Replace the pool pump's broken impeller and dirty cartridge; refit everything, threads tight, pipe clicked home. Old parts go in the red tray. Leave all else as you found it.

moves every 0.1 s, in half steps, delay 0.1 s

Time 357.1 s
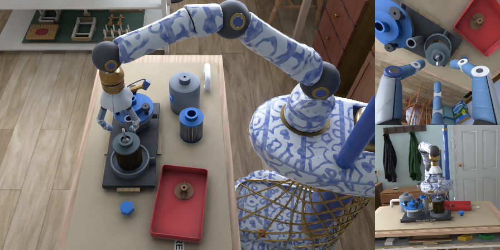C552 R454708417500600500498500400057t500463647i532519646m468518647e531637445

R499570498e487522511
R499582498e483528512
R500570500
R500550500
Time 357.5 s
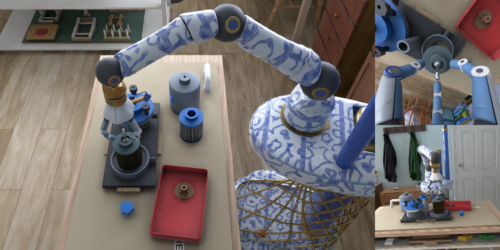C552 R454721416500600500498500400057t500463647i532519646m468518647e528641446

R500526500
hold
hold
hold
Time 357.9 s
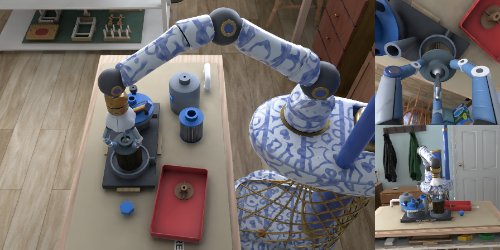C552 R454728416500600500498500400057t500463647i532519646m468518647e527643446

hold
R502500499500502500500t500504500i498499501m502499500
Rt500506500i497498501m504497500
Rt500506500i496498500m504497500
R500498500t500506500i495497500m504498500
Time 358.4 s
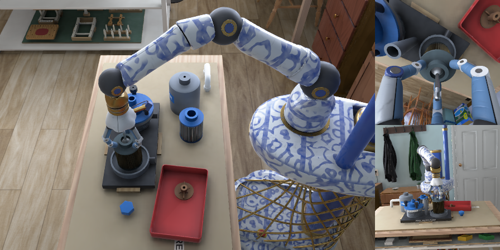C552 R454728416500600500497500400053t500467647i531518647m470518647e527643446

Rt500506500i495497500m504498500
Rt500501500i496497500m504498500
Ri495497500m504498500
Rt500509497i491494497m509495497
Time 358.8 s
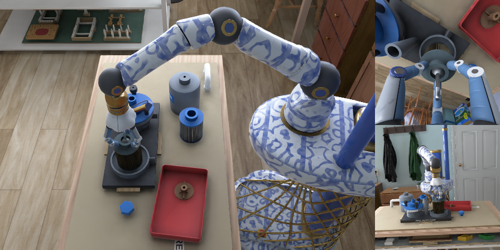C552 R454728416500600500497500400043t500470647i525514647m474514647e527643446

Rt500524490i475485487m525486487
Rt500536480i462478472m538479473
R500492500t500537478i460476468m540477469
R499482498500498500500t500536479
R499470498t500535480
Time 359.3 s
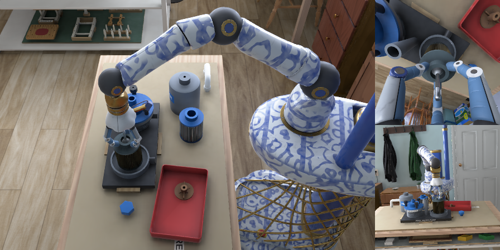C552 R454728417500600500497500400039t500474646i524514646m476515646e527643446

R502464499m539476470
R502468499
hold
hold
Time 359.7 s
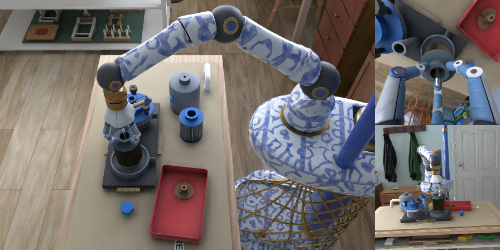C552 R454723416500600500497500400039t500474646i524514646m476515646e528641446

R500492500
hold
R502490499t500533482i462478472m536477473
R502472499t500530484i465480476m533478477
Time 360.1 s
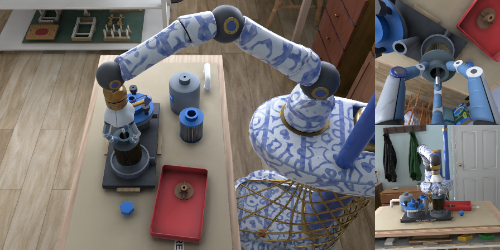C552 R454723416500600500497500400039t500474646i524514646m476515646e528641446

R502452499t500528486i467481478m531479480
R502436499t500526488i469482481m529481482
R502428499t500525488i470483482m528481483
R502426499t500524489i471483483m527482484
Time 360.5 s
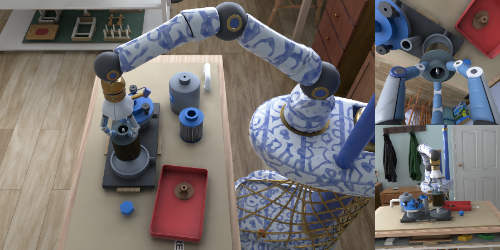C552 R454711416500600500497500400039t500473646i524514646m476514646e530637445

R502424499i472484483m526482484
R502424499t500523490i473484484m526483485
R502426499
R503426501i474484485
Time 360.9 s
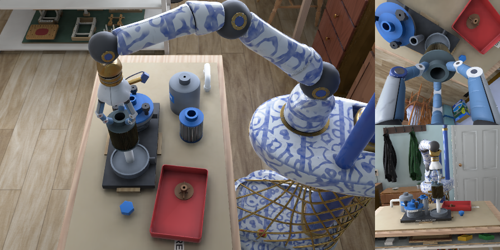C552 R454695416500600500497500400039t500473646i524514646m475514646e532635442

R502444499m525483486
R505448496t500522490
R511446488
R524460471
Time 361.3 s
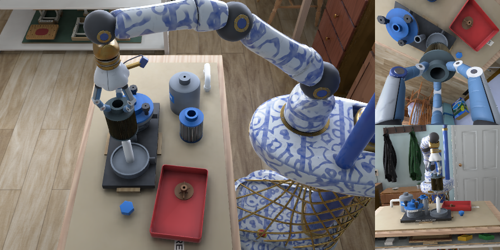C552 R455684416500600500497500400039t500473646i524514646m475514646e532635440

R538484454
R550508442
R556526433
R554544434e526472502
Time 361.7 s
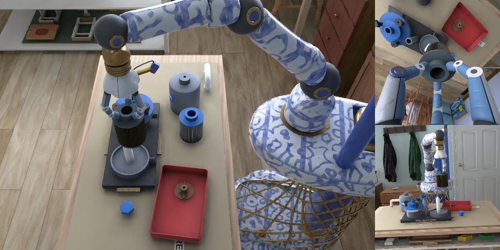C552 R464682405500600500497500400039t500473646i524514646m475514646e537628438

R550556440
R545562445
R545562445
R547564443
